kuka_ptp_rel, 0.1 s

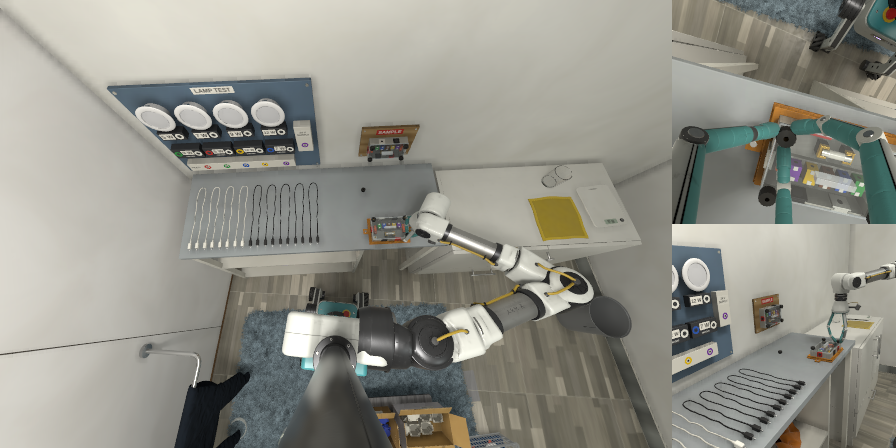R joints 85 71 -97 136 77 -81 -18, 444 -273 55, 0 0 -100, 10 100 0, 15, tips 0 -11 198, 13 7 199, -14 8 199. Torso joints 341. Base. Camera 106 3 1043, 34 4 -94, 10 -99 0

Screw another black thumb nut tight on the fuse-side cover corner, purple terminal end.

PTP_REL {A1 -0.69, A2 0.07, A3 0.76, A4 0.20, A5 -0.19, A6 -0.20, A7 12.84}
GRIP(0.7)
SET_thumb({thumb_x 0.0, thumb_y -0.9, thumb_z 0.8})
SET_index({index_x 1.3, index_y 1.3, index_z 1.0})
SET_middle({middle_x -0.9, middle_y 0.7, middle_z 1.0})
